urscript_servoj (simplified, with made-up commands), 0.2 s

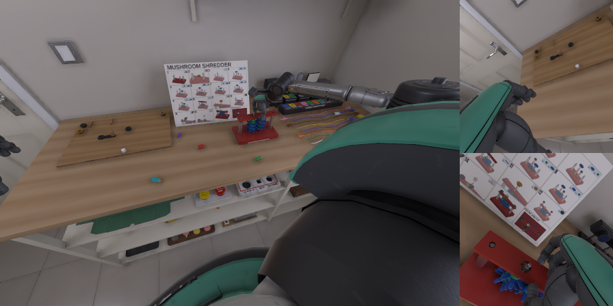R joints 49 86 -59 91 -113 46 -145, 489 -534 108, -1 2 -100, 94 -35 -1, 19, tips 17 23 107, 17 69 108, 6 45 63, -10 43 56, -22 42 51. L joints 53 41 -30 118 45 -104 42, 486 189 279, 0 0 -100, -100 0 0, 96, tips 15 12 123, 21 -106 124, 4 -106 125, -13 -107 122, -28 -104 102. Torso joints 351. Base. Head -37 46. Camera 79 -49 527, 53 -42 -74, -60 -80 2
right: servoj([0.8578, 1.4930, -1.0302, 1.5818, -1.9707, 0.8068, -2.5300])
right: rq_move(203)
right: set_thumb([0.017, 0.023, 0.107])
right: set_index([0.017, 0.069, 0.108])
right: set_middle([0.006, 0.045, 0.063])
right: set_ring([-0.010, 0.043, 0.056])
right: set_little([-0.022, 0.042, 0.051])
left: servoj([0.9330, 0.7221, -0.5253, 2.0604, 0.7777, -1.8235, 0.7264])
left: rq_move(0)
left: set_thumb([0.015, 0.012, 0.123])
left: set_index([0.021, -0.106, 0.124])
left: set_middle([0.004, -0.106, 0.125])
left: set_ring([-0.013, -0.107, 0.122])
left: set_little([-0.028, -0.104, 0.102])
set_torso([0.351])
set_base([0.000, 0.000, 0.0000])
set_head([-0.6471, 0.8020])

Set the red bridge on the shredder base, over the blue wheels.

right: servoj([0.8567, 1.4951, -1.0306, 1.5850, -1.9720, 0.8059, -2.5270])
right: rq_move(244)
right: set_thumb([0.016, 0.028, 0.105])
right: set_index([0.018, 0.062, 0.106])
set_base([0.000, 0.000, -0.0002])
set_head([-0.6486, 0.7996])
